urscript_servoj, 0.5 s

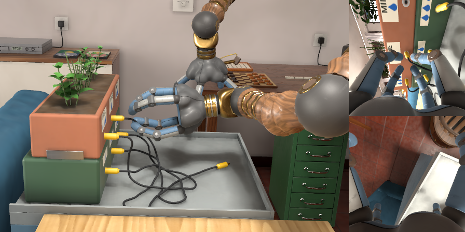R joints 36 89 -115 109 80 -80 1, 584 -179 86, -6 -22 -97, 25 94 -22, 195, tips 0 -136 159, 137 0 162, 0 138 162, -139 0 162. L joints 52 58 -121 114 -34 -82 144, 746 172 148, 97 15 -17, -1 -72 -70, 35, tips 0 28 179, 27 0 179, 0 -27 178, -27 0 179. Torso joints 360. Camera 495 1308 510, 13 -95 -30, -99 -14 3
servoj([0.6289, 1.5539, -2.0076, 1.9098, 1.4020, -1.3919, 0.0125]) # right
rq_move(0) # right
set_thumb([0.000, -0.136, 0.159]) # right
set_index([0.137, 0.000, 0.162]) # right
set_middle([0.000, 0.138, 0.162]) # right
set_ring([-0.139, 0.000, 0.162]) # right
servoj([0.9115, 1.0080, -2.1099, 1.9878, -0.5932, -1.4313, 2.5186]) # left
rq_move(210) # left
set_thumb([0.000, 0.028, 0.179]) # left
set_index([0.027, 0.000, 0.179]) # left
set_middle([0.000, -0.027, 0.178]) # left
set_ring([-0.027, 0.000, 0.179]) # left
set_torso([0.360])

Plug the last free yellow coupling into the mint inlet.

servoj([0.6280, 1.5522, -2.0089, 1.9073, 1.4008, -1.3910, 0.0116]) # right
set_index([0.138, 0.000, 0.161]) # right
servoj([0.9140, 1.1115, -2.1231, 2.1744, -0.3703, -1.5211, 2.2626]) # left
rq_move(209) # left
set_torso([0.361])
